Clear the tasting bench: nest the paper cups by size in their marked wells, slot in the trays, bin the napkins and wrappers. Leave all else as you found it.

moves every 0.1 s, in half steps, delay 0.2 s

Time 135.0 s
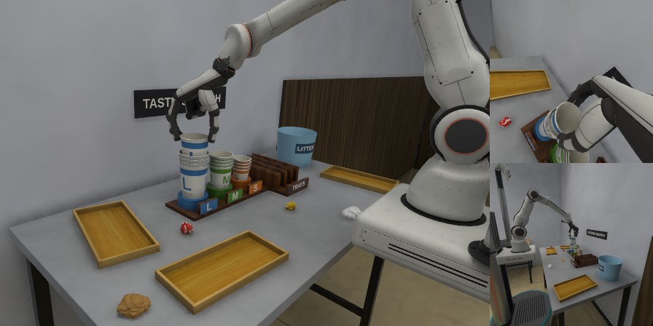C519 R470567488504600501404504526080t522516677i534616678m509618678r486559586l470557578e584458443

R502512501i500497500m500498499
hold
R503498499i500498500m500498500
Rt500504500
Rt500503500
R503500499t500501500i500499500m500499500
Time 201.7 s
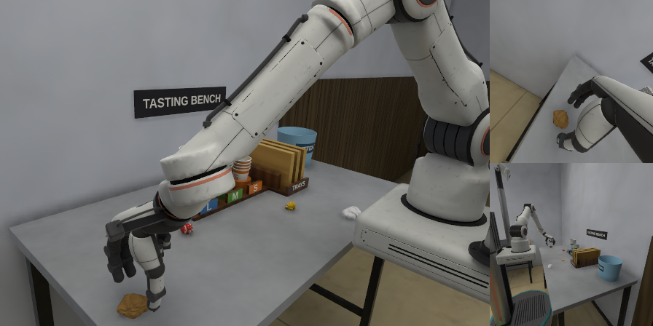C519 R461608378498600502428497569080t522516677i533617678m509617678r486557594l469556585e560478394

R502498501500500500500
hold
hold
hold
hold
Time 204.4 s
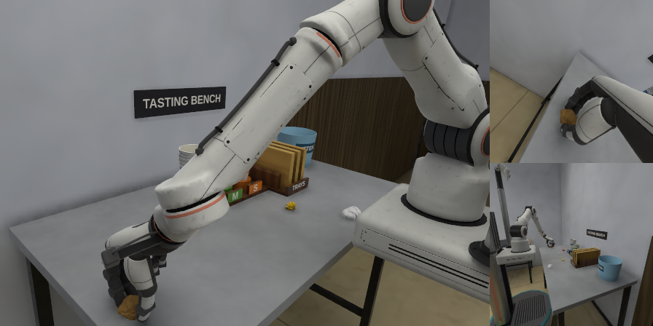C519 R459617377498600502428497569035t521538677i533594678m509595678r486557593l470555584e556484392

R502486501r500501496l500501497
R502470501i500498500m500498500
R502444501t500502500r500501498l500500498
R502430501
R500438500t500502500i500499500m500498500
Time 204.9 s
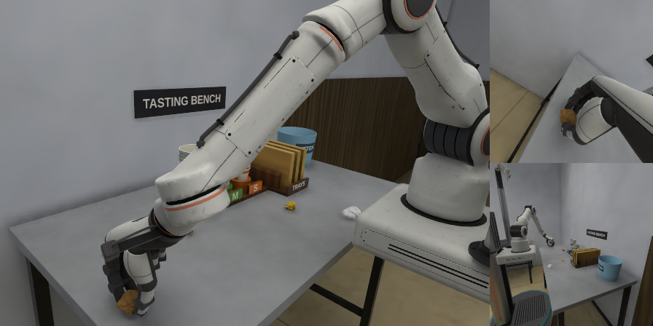C519 R459611377498600502428497569029t521541676i534591678m509592678r486558587l469557579e558481393

R502462501t500503499i500498499m500498499
R502482501
Rt500502500r500500499
Ri500499500m500499500
hold
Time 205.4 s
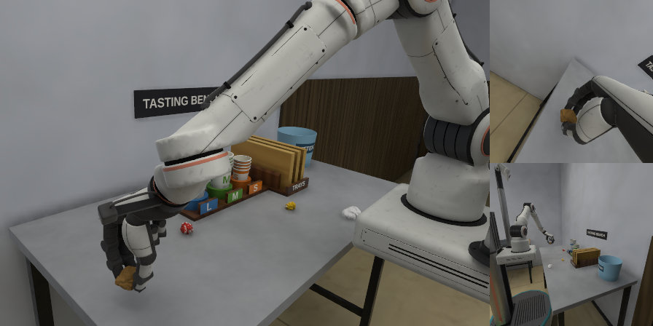C519 R459602377498600502428497569025t522543676i534590677m508591677r486558586l469557578e562476395

hold
R509494518t500502500m500499500
R518490537500502500500i500499500
R530484563
R538478584500504500500t500502499i500498500m500498500
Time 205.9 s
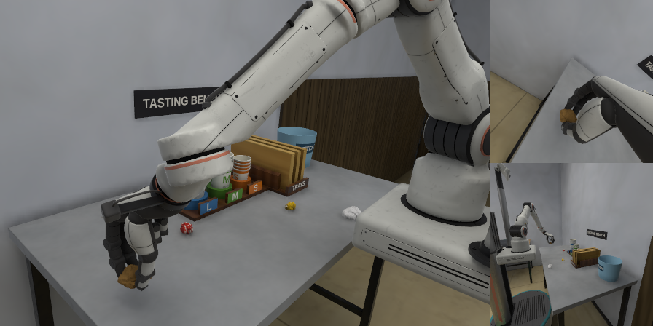C519 R461601381498600502428497569024t521544676i534589678m508590678r486558586l469557578e563474397

R544476595500504500500
R545476598500504500500t500501500i500499500r500500501l501500501
R548476602500506500500
R547476599501506498500r500500502l501500502
R545478598501504498500t500501500r500500502l500500502
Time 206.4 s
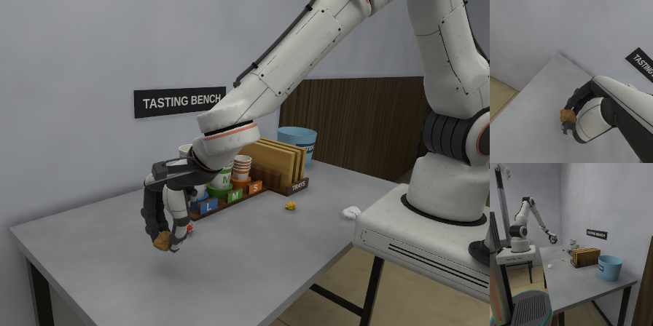C519 R472595406498600501430497572023t521544676i534588678m508589678r486558587l470556578e573463409

R545476598501504498500r500500502l500500502
R547476599501504498500r500500502l500500502
R547476599501506498500
R547476599r500499502
R545476598502504501500l501499501
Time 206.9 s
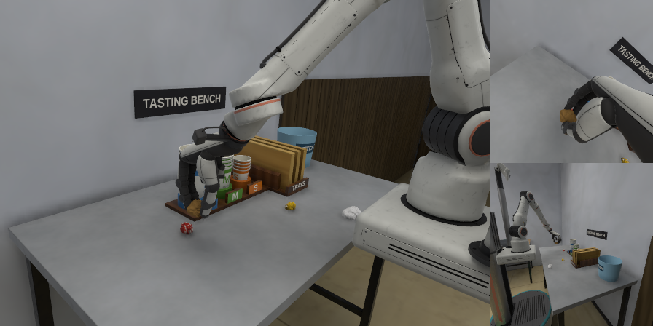C519 R484589433499600501433499574023t521544677i534588678m508589678r486558590l469556581e585455420

R547476599502506501500
R547478599
R545478598503504499500l500500501
R547476599503506499500
R548476597t500501500
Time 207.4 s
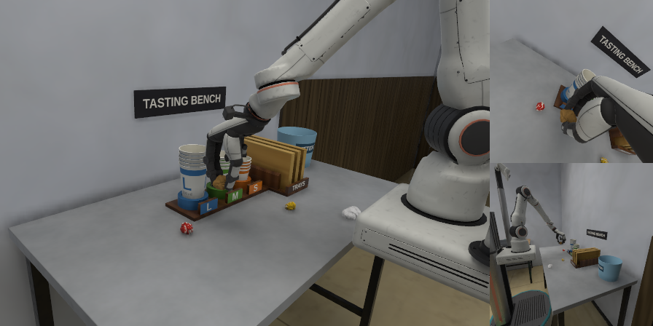C519 R497583462499600501436498577023t521544677i534588678m508589678r486557591l470555583e598451427

R547474599500504500500r499500501
R545476598501506498500
R546476601503506499500
R547476599
R547476599502504501500
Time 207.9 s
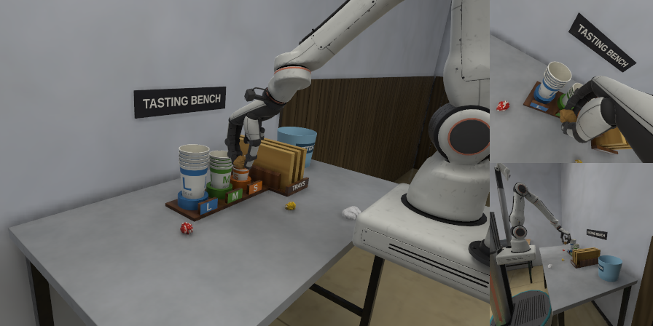C519 R508578487499600500439499579023t521544677i534588678m508589678r486557592l470556583e606449430

R545476598503506499500
R545474598503506499500
R545474598
R546474601503504499500
R549476600501506498500
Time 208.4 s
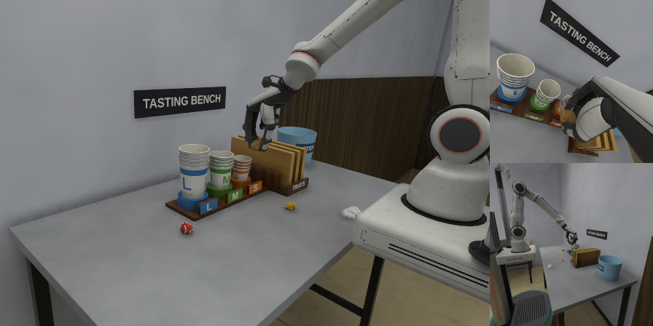C519 R520572513499600501442499581023t521544677i534588678m508589678r486557592l470556583e609449434

R549476600
R548476602503504499500
R547476599503506499500
R547476599
R549476600503504499500
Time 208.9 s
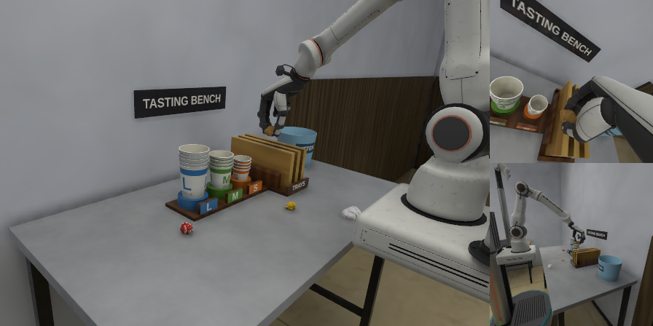C519 R532566540500600500445500584023t521544677i534588678m508589678r486557592l470556583e607451442

R549478600503504499500
R548478597502504501500
R547476599502506501500
R546476596
R545478594503504499500
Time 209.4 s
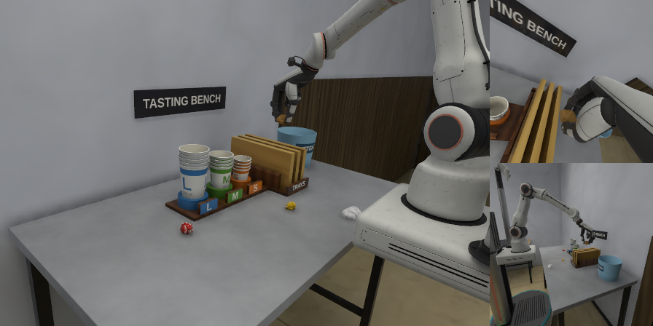C519 R545560568499600500448500586023t521544677i534588678m508589678r486557592l470556583e605455456

R546478596503504499500
R546476596503506499500
R547478599
R546486596502504501500
R544498595502504501500
